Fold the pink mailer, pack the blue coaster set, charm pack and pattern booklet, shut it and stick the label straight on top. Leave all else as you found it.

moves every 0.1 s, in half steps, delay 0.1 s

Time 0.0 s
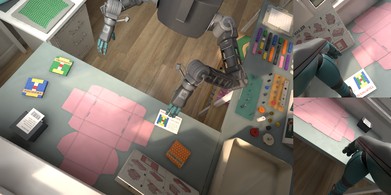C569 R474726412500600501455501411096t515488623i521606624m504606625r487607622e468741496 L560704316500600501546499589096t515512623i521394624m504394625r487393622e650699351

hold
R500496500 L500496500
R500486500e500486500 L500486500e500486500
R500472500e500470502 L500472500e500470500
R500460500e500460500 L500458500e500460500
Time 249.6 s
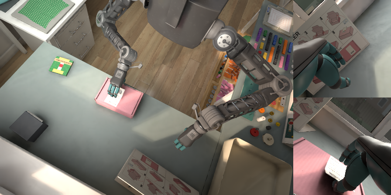C569 R490733340485592464464461415048t514510623i521574625m504573625r488574622e466723458 L569716274496600497571505570036t515479625i521428625m504428626r487427622e673666328

R496504488532500485500t501506501
R497506490533500487500t501507501e494494442
R497508492533500487500t501506501
R497510492532500485500t501506501
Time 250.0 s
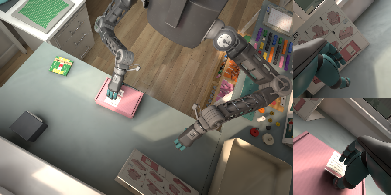C569 R489734339495599489461487409042t515517624i521574625m504573625r488574622e465723445 L569716274496600497571505570036t515479625i521428625m504428626r487427622e673666328

R499510492530500486500t500503500
R499512496519500491500t500501500
R498512500t500494500i500506500m500506500r500506500
R501510506t500481500i500519500m500517500r500518500
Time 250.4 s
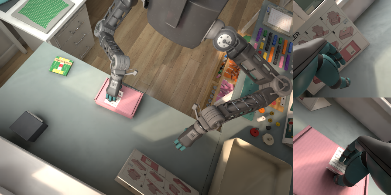C569 R489736338503600506461506408037t515521624i521573625m504573625r488574622e466722436 L569716274496600496571505570036t515479625i521428625m504428626r487427622e673666328

R501510508t500481500i500524500m500519500r500516500
R501510506i500525499m500520500r500511500
R501512506i500520498m500516499
R501512508t500499500i500514498r500502500
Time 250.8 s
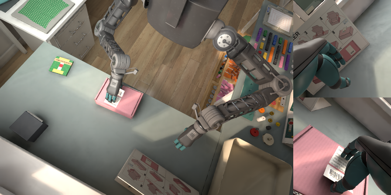C569 R489736339503600505461505408076t515502624i521595625m504591624r488592622e466722437 L569716274496600497571505570036t515479625i521428625m504428626r487427622e673666328

R503510508i500502499m499510500
R503510508t500501500i500496501m499504501
R501508506504500499500t500506500i500491502m500497502
R501508508t500512501i500490503m500493502
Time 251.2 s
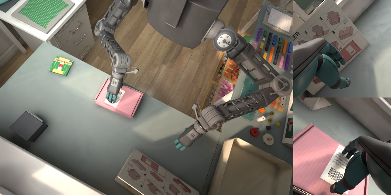C569 R490736340502600505461505408081t515502624i521600624m504596623r488593622e466722438 L569716274496600497571505570036t515479625i521428625m504428626r487427622e673666328

R503510510t500514500i500489502m500492501
R504510512t500494500i500495500m499496501
R504510512
R504510512i500495500
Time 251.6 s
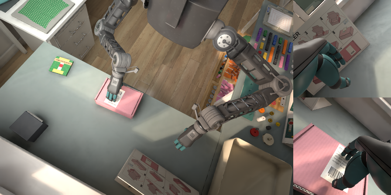C569 R490736341502600505462505408070t515508625i521594625m504591625r488593622e466722439 L569716274496600497571505570036t515479625i521428625m504428626r487427622e673666328

R503510510i500497500m500500501
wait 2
Ri500501500
Rm500497501
R503508506
R506494513i500501500
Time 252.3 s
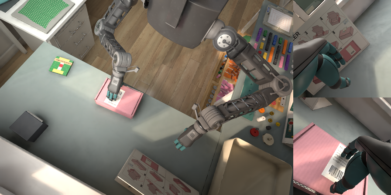C569 R491736342502600505462505408077t515501625i521591625m504594625r488593622e466722439 L569716274496600497571505570036t515479625i521428625m504428626r487427622e673666328

R510480525502502500500m500496501
R519478548498502500500
R527490565m500501500
R524508555
